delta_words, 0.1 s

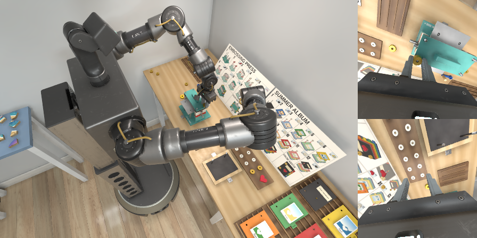R 286 873 482, -1 100 0, -94 -1 -34, 46. L 119 874 665, 0 100 0, -56 0 83, 22. Base. Camera 1027, -3 84 54, 100 4 0

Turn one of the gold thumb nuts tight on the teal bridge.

R right 0 L right 0 ccw 2 open 10 B500500500
